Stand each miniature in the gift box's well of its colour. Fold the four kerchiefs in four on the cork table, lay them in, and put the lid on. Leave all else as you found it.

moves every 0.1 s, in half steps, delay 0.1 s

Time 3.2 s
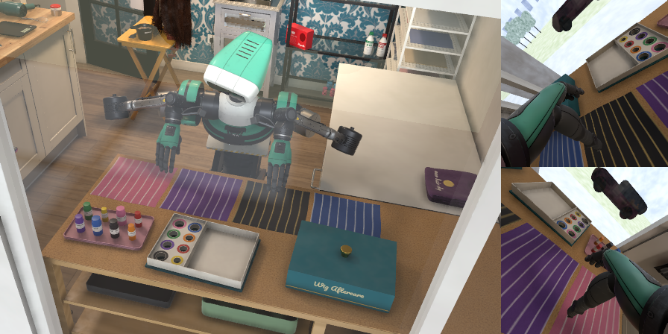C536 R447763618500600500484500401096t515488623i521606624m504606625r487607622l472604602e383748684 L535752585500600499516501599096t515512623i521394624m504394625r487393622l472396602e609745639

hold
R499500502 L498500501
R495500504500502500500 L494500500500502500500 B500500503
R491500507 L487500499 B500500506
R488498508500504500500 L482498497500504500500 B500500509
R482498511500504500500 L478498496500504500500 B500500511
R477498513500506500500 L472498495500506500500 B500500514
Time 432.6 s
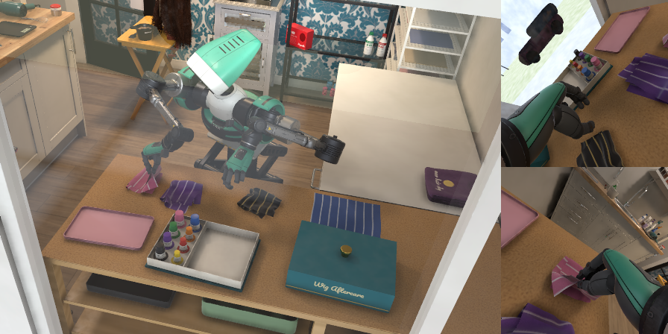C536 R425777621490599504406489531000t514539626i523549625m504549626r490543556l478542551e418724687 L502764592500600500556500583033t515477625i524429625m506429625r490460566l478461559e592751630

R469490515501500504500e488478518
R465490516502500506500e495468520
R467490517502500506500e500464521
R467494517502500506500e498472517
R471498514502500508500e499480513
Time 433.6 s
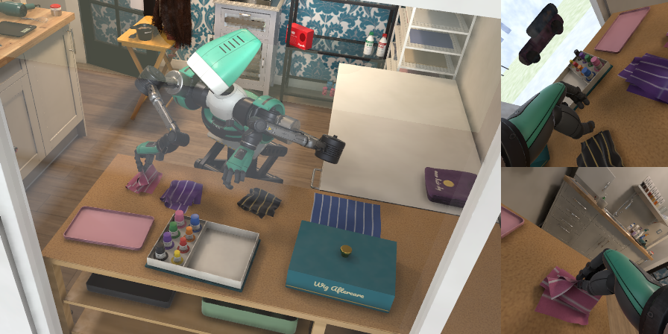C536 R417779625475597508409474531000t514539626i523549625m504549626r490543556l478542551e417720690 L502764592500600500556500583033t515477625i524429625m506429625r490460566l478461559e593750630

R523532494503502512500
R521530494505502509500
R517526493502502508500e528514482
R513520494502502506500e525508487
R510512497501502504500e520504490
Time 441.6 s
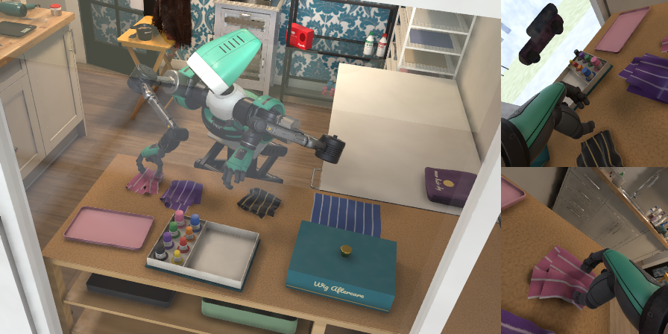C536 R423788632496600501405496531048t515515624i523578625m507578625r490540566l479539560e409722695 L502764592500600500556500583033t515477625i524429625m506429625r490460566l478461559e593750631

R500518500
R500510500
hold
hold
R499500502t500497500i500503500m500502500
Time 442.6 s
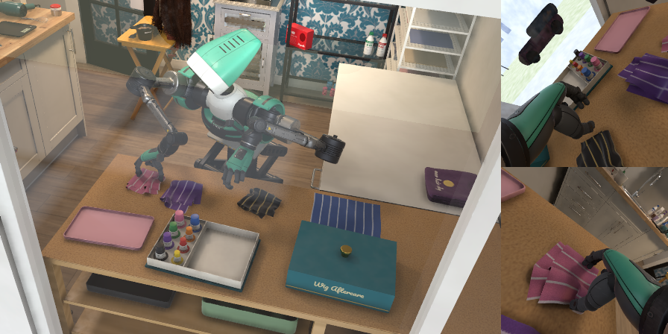C536 R422792632496600501405496531083t515496624i523593626m507593626r490540566l479539560e407724695 L502764592500600500556500583033t515477625i524429625m506429625r490460566l478461559e593750631

R495498504499500498500t500503501
R495498504t500508502i500498500m500498500
R494498502t500513503i500495501m499494500r500500498l500500498
R494500502t500517502i500492501m499491500r500500497l501500497
R494500502r500500497
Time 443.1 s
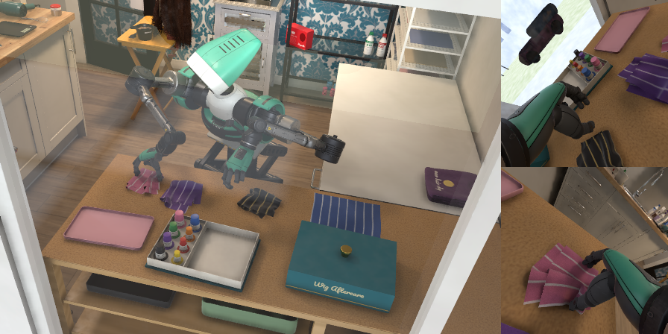C536 R420792632497600501405497531077t515500626i523592626m506592626r490540565l478539559e406723696 L502764592500600500556500583033t515477625i524429625m506429625r490460566l478461559e593750631

R493500504t500508500r500500497l501501497
R492500502t500501499i500499499r500500497
R492500502t500497499i500500499m500501500r500500497l500500498
Rr500500497l500500498
Rt500498499i500499500m500499500r500501498
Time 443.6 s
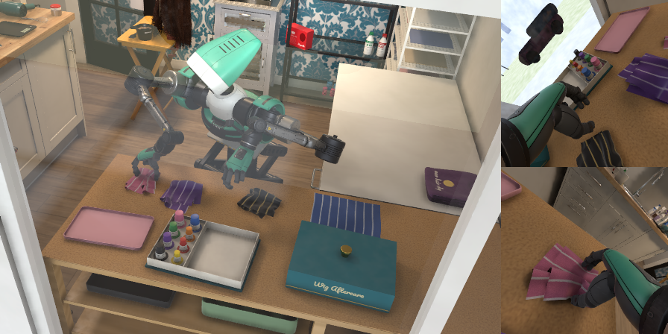C536 R419792633497600501405497531065t515507626i523587626m506587626r490540560l479540555e405723697 L502764592500600500556500583033t515477625i524429625m506429625r490460566l478461559e593750631

Rt500498499i500499500m500499500r500502500
Rr500501502l500500501
Rr500500503l500500502
Ri500499500m500499500l500500503
R500494500499500498500t500501500r500500502l500500502
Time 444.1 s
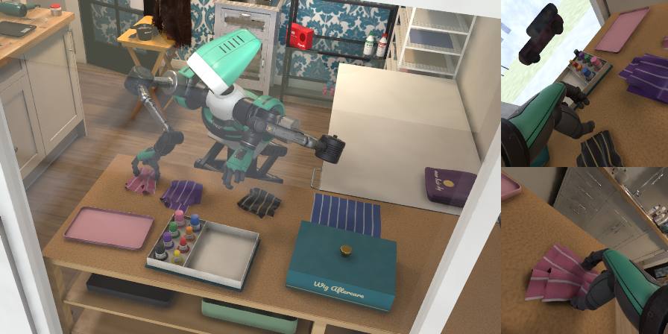C536 R419792633497600501405497531067t515504625i523586626m506587626r490541561l478540555e405724697 L502764592500600500556500583033t515477625i524429625m506429625r490460566l478461559e593750631

R501486502498500494500i500501500m500501500r500500502l500500502
R500474500498502492500i500503500m501502500l500500502
R502466499497500488500m501503500r500500502e494486514
R511466495496500487500m500502500r500500502e497484513
R522474490496500487500l500500501
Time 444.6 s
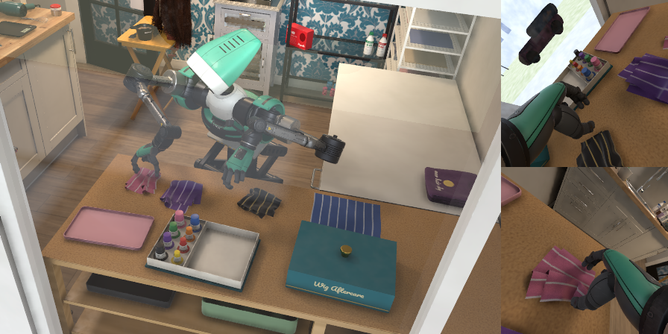C536 R419787633503600499405503531068t515505625i523588626m507588626r490541564l478540558e404722699 L502764592500600500556500583033t515477625i524429625m506429625r490460566l478461559e593750631

R531484483496500487500r500499501
R534490480495500489500
R534492480495500489500l501499501
R534492482497500488500
R534498482497500488500
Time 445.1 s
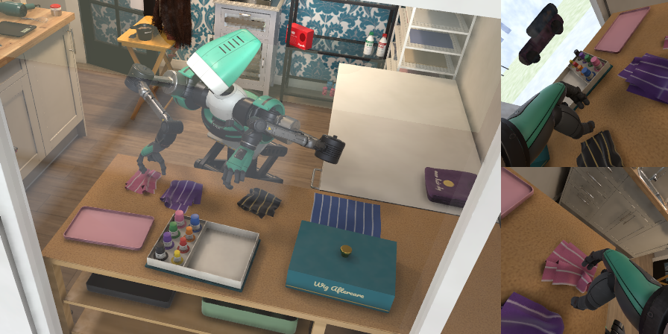C536 R427783628514599495406514531068t515505625i523588626m506589626r490540566l479539560e406722698 L502764592500600500556500583033t515477625i524429625m506429625r490460566l478461559e593751630

R531510485497500490500
R524520489496500493500
R513526494
R504526499
R500522500
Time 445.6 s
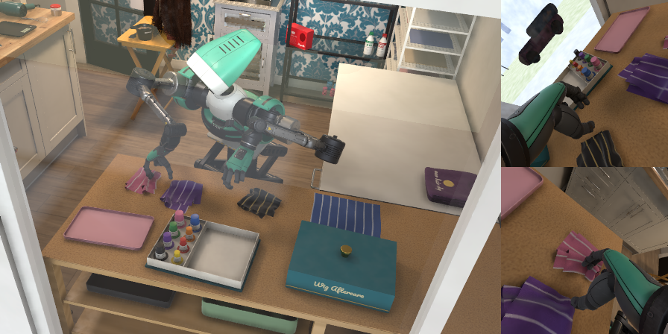C536 R433787625520598493407521530068t515505625i523588626m506589626r490540566l479539560e407724695 L502764592500600500556500583033t515477625i524429625m506429625r490460566l478461559e593751630

R502512499
R508504498
R512500499
R512500499e510496493
R510500497e511492495
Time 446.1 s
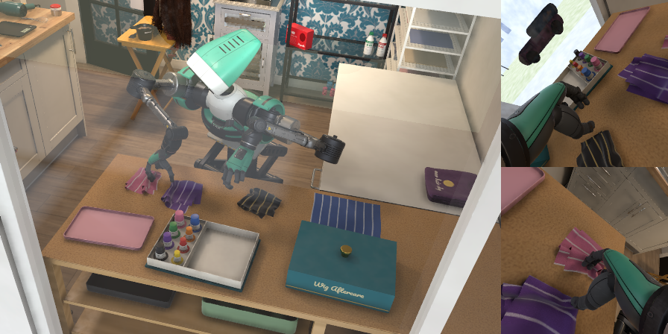C536 R435790625520598493407521530068t515505625i523588626m506589626r490540566l479539560e407726694 L502764592500600500556500583033t515477625i524429625m506429625r490460566l478461559e593751630

R510500497e510496493
R512500497
R512502497
R511498495
R512498497
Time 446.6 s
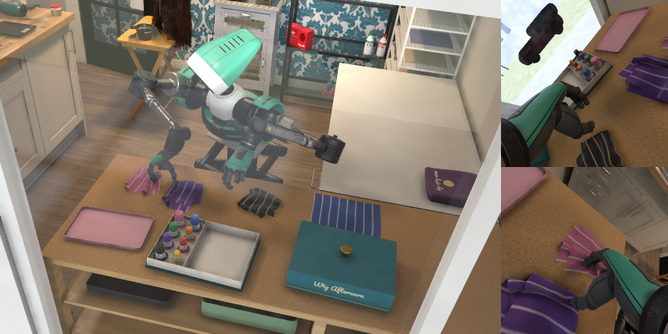C536 R437790624520598493407521530068t515505625i523588626m506589626r490540566l479539560e410725692 L502764592500600500556500583033t515477625i524429625m506429625r490460566l478461559e593750631

R514500498
R512500499
R510500497
hold
hold
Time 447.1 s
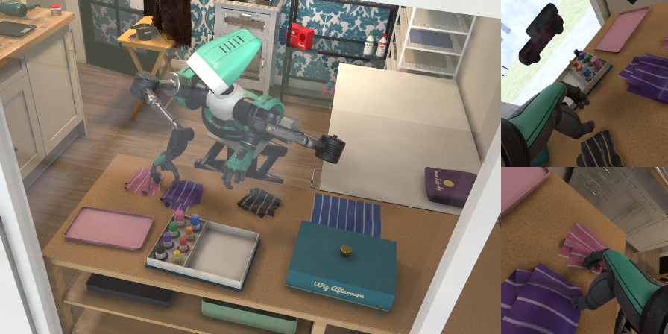C536 R440790623520598493407521530068t515505625i523588626m506589626r490540566l479539560e411725691 L502764592500600500556500583033t515477625i524429625m506429625r490460566l478461559e593750631

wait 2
R500484500501502504500t500502500i500498500m500497500
R496468501504502505500t500508500i500492500m500492500
R483460507505502509500t500511500i500489500m500488500
R464464512503502512500t500511500i500489500m500488500
R447478517504502513500t500509500i500495500m500495500
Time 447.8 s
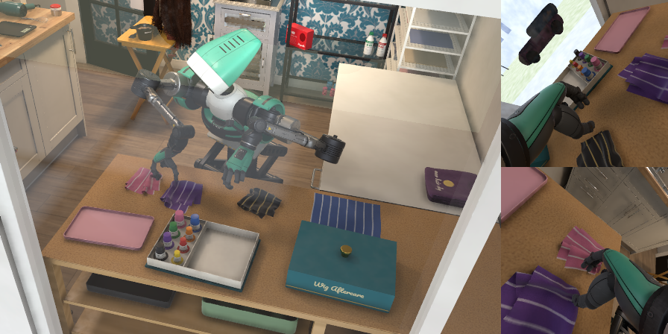C536 R439785624516599495407517532054t515512625i523581626m506581626r490540566l479539560e413724691 L502764592500600500556500583033t515477625i524429625m506429625r490460566l478461559e593750631

R437490520503500512500t500503500i500496500m500496500
R431498521505500509500t500503500e474490526
R431498521505500509500t500503499i500496499m500496499l500500499e475486530
R431498521503500510500t500501500i500499500m500499500l500500499
R433500521503500510500l500500501
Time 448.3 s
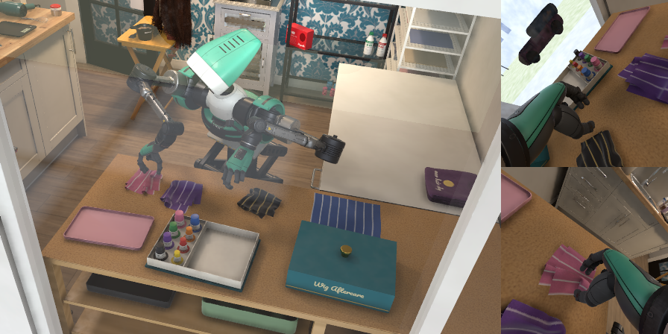C536 R423782628507600498406507533038t515520624i523573625m506573625r490540566l479539560e407721697 L502764592500600500556500583033t515477625i524429625m506429625r490460566l478461559e593750631

R435508520503500510500l500500501
R443518518505500509500
R464532512
R485544506501500504500
R496540501
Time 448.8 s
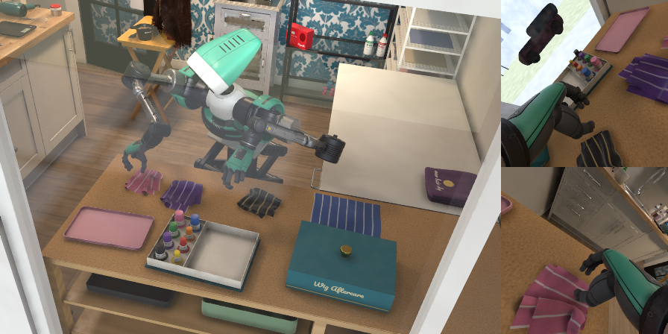C536 R408786633500600500405500533038t515520625i523573626m506573626r490540566l479539560e401721702 L502764592500600500556500583033t515477625i524429625m506429625r490460566l478461559e593750631

R500530500
R500514500
R501506502
hold
hold
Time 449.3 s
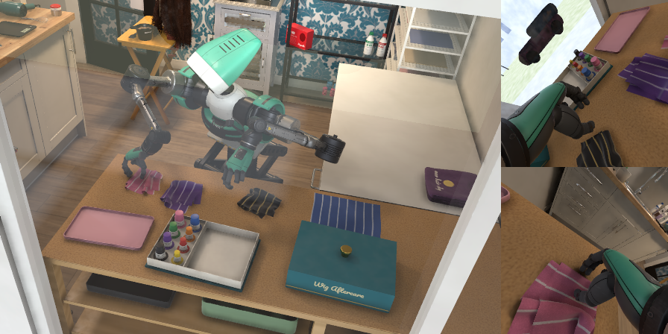C536 R408792633499600500406499533038t515520625i523573626m506573626r490540566l479539560e401724701 L502764592500600500556500583033t515477625i524429625m506429625r490460566l478461559e593750631

hold
R498498501t500507500i500494500m500494500
R496498501t500512500i500488500m500488500
R494498502t500513500i500487500m500487500
R495500504t500503499i500498499m500498499l500500499
R495500504t501508498i500496499m500496498r500501499l500500498
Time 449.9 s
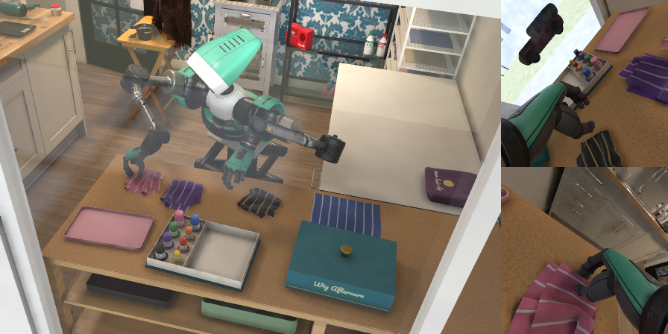C536 R407792633499600500406499533015t515531625i523561626m506561626r490540566l479539560e400724701 L502764592500600500556500583033t515477625i524429625m506429625r490460566l478461559e593750631

R495500504t500504500m500497500r500500501l501500500
R494498502t500503500m500497500r499500500l501500500e501496502
R494498502t500506498i500496499m500496499r499500498l500500498e501496502
R494498502t501511496i499494498m500494497r500500497l500500497e501496502
R495498504r500500497
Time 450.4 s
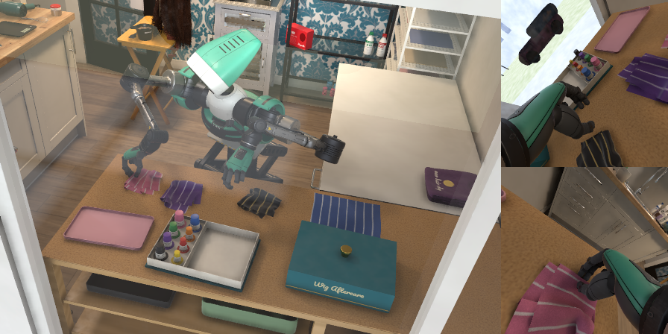C536 R406792634499600500406499533004t515538623i523558624m506557624r490540564l479539558e400724702 L502764592500600500556500583033t515477625i524429625m506429625r490460566l478461559e593751630

R495500504m500497499r500500497l501501497
R495500504i500498500r500500497
R496500501r500500497l501501498
Rr500501497l500500498
Rt500503500l500500498
